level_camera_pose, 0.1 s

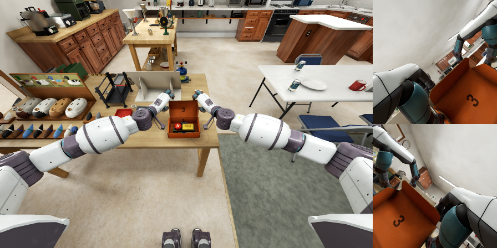R 75 530 622, -22 69 69, -42 -70 57, 51, tips 21 22 153, 30 94 154, 6 94 154. L -110 525 623, 18 68 71, -39 71 -58, 51, tips 20 -22 153, 30 -93 155, 6 -94 154. Base. Head 0 50. Camera 1535, 0 77 64, 100 0 0
R519633406478569569458430557051t500500500i500500500m500500500 L472631406518568571461571442051t500500500i500500500m500500500 B500500500 E500500

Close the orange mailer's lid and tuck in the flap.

R518633404478569569458429557050t502501500i500499500m500499500 L473632404519567572462572443049t503498500
